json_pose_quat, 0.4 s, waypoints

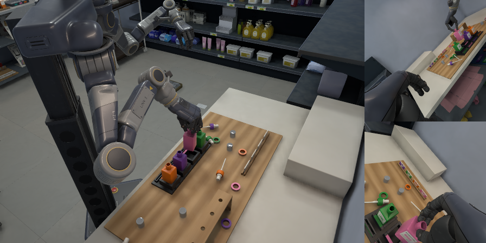R 349 -237 180, 0 1 -100, 92 -38 0, 11, tips 16 31 124, 24 56 125, 7 57 126, -10 43 56, -22 41 51. L 468 356 230, 12 -32 -94, -32 88 -34, 50, tips 14 -14 124, 24 -79 126, 6 -79 125, -10 -40 66, -21 -39 59. Base. Camera 198 -952 803, 13 77 -63, 98 -21 -5
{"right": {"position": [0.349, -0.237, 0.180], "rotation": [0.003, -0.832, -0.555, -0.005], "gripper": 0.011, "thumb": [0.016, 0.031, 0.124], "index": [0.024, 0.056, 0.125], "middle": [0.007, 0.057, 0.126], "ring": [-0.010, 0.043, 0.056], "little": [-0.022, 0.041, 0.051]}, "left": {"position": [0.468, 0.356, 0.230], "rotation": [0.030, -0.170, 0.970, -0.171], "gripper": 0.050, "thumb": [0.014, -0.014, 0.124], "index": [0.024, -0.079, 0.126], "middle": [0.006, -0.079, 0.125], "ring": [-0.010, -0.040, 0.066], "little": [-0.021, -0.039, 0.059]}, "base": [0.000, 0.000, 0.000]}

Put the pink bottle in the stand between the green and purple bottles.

{"right": {"position": [0.347, -0.226, 0.148], "rotation": [0.000, -0.899, -0.438, 0.001], "gripper": 0.000, "thumb": [0.016, 0.046, 0.119], "index": [0.023, 0.050, 0.123], "middle": [0.006, 0.049, 0.122], "ring": [-0.010, 0.042, 0.056], "little": [-0.021, 0.041, 0.051]}, "left": {"position": [0.468, 0.357, 0.230], "thumb": [0.014, -0.015, 0.124]}}
